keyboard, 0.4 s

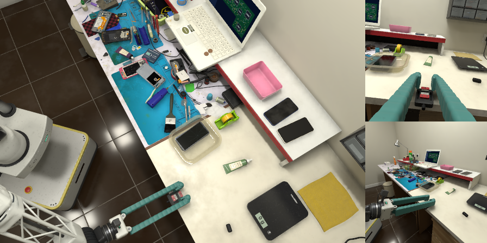R 9 1139 113, 83 31 46, 49 0 -87, 33. Camera 1179, 1 93 36, 100 -1 0

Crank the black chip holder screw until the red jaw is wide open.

> a23 r18 s13
